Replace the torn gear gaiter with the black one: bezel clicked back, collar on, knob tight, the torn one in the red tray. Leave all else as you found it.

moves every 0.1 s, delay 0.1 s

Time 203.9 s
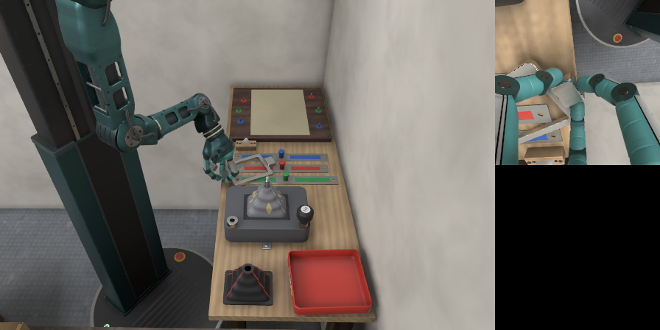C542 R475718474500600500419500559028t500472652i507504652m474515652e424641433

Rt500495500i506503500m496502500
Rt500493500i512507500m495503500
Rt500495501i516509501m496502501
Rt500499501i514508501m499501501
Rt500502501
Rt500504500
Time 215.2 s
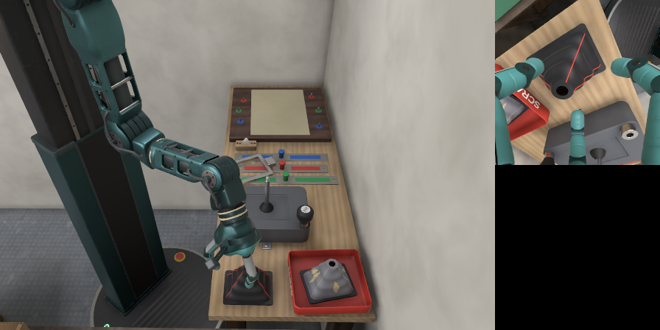C542 R492701378500600500452500588080t500451652i542524652m459524652e429641431

R500527500
R500524500
R500518500
R500509500
hold
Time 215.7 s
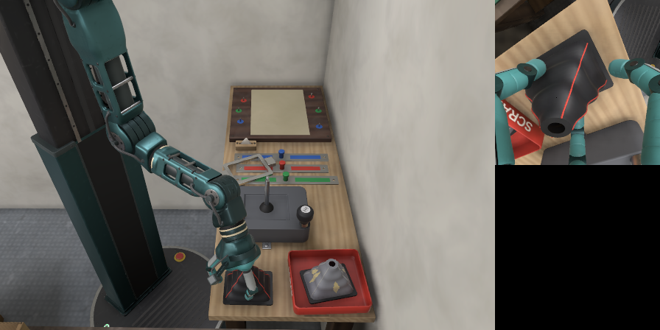C542 R492712378500600500452500588079t500452652i541524652m459524653e430641430

R500500500
Rt500503500i498499500m502499500
Rt500508500i493496500m507496500
Rt500512500i490494500m510494500
Rt500502500i497498500m504498500
Rt500504499i495497499m508496498
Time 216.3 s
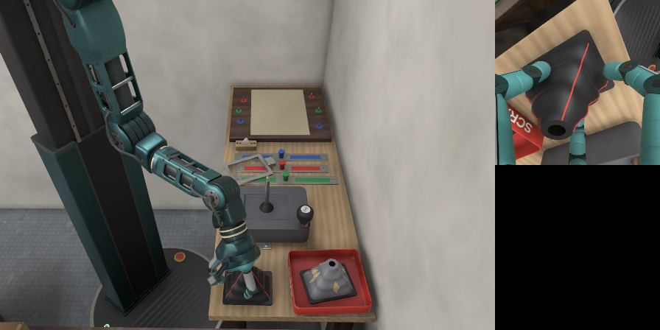C542 R492712378500600500452500588067t500458653i534520652m462522653e430641430

Rt500509497i491495497m514492496
Rt500511497i490494497m514492496
Rt500514497i490494497m516491496
hold
hold
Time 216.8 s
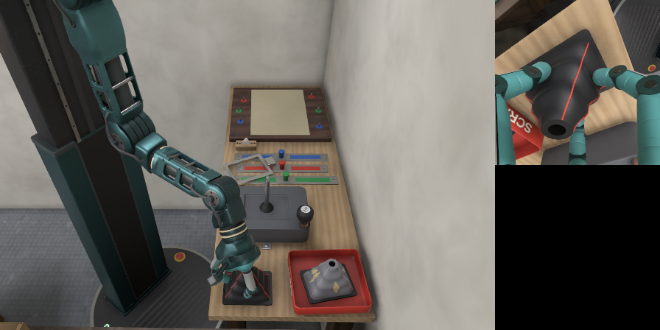C542 R492712378500600500452500588056t500459652i522513649m464521652e430641430

Ri499499500
R500499500
R500491500
R501482501
R501473504
R501466507
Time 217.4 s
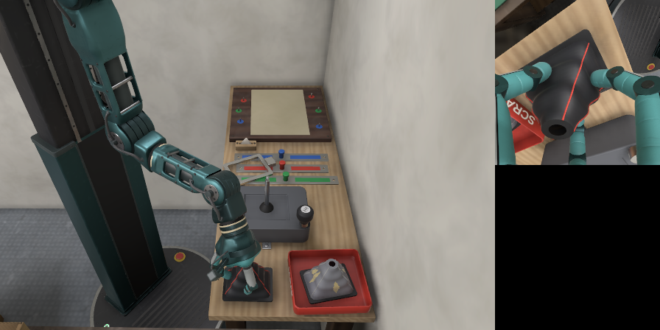C542 R492707378500600500452500588056t500459652i522513649m464521652e430641431

R503460513
R506457519
R507458524
R508459528
R509462532
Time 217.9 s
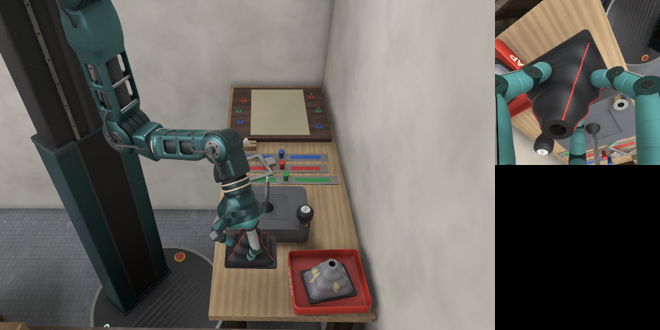C542 R495682390500600499452501588056t500459652i522513649m464521652e428641433

R510465535
R511469539
R511472541
R512478543
R513484546
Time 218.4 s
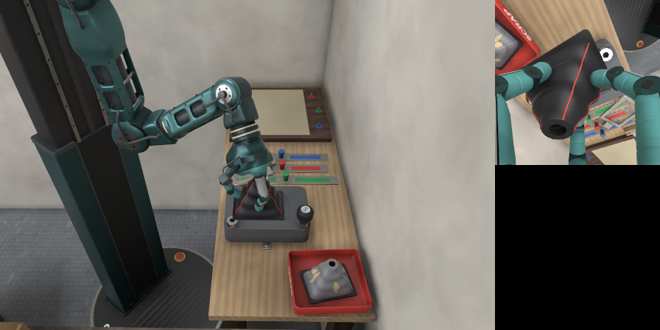C542 R499667409500600499452501588056t500459652i522513649m464521652e432641433

R513496547501499500500
R512510544
R509527532
R505538519
R502540508
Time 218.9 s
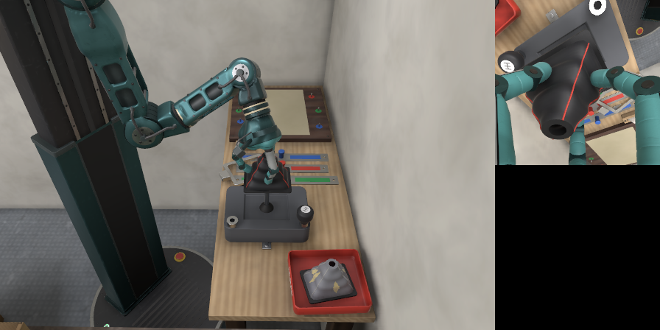C542 R505675431500600500451500587056t500459652i522513649m464521652e436640436

R500536501
R500528499
R500520500
R499510500
hold
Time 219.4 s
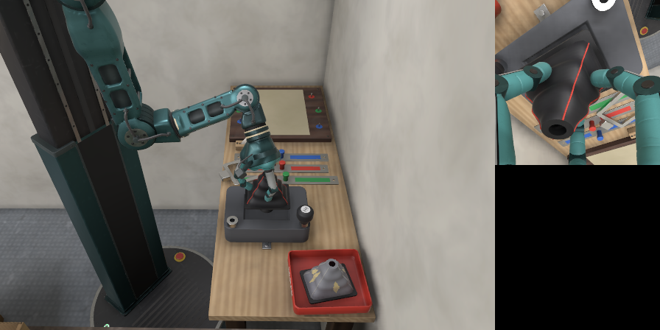C542 R505688432500600500451500587056t500459652i522513649m464521652e432641435

R500500500
hold
hold
R500504500
R500508500
R500511500501500499500
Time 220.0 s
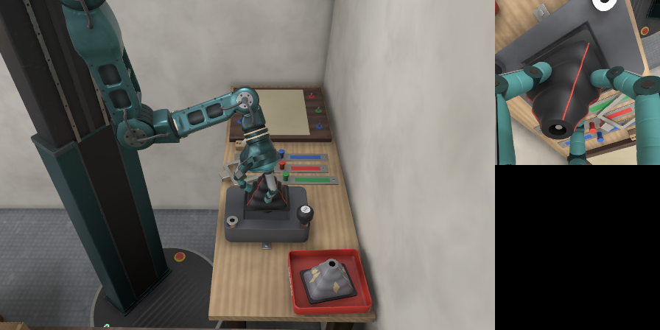C542 R505690432500600500451500587056t500459652i522513649m464521652e432641435

R500511500502500498500
R500511500503500498500
R500510500502500498500
R500509500
R500507500
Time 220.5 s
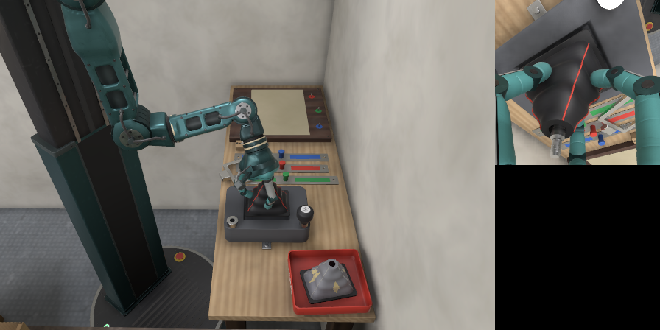C542 R505696432503600503451498587056t500459652i522513649m463521652e430641435

R500504500i498500500
R500502500
R499501499
R498501499499500501500
R498501498498500502500
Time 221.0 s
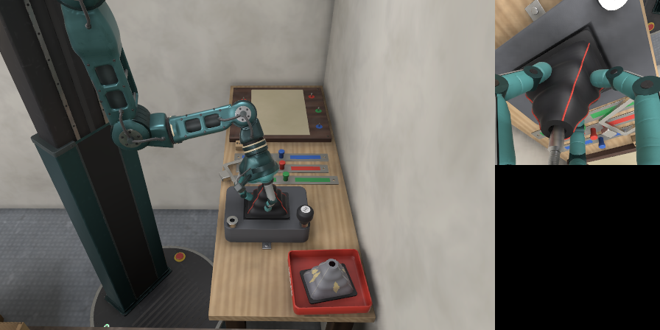C542 R505698432502600503451499587056t500459652i522512649m463521653e430641435

R499501498498500502500
R499501499
R500502499499500501500
R500503500t500512498i498500499
R501502501
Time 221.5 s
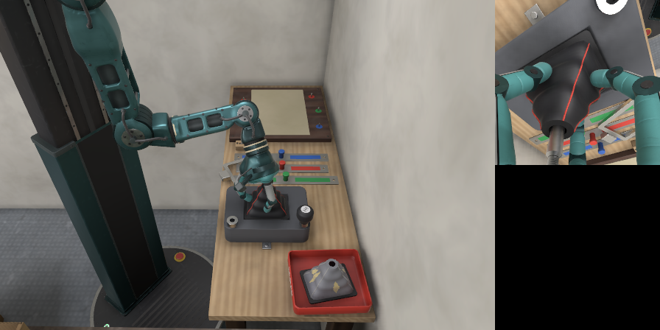C542 R505699432500600500451500587056t500459652i522512649m463521653e431641435

R501501500
hold
Ri498500499
Ri498500499
R500501500t500509498i499500499m513493497
Rt500503499i499500500m504497499
Rt500499500i501500500m499500500
Rt500499500i501501500m499501500
Rt500498500i502501500m499501500
Rt500498500i503502501m498501500
Rt500495500i508504502m495503500
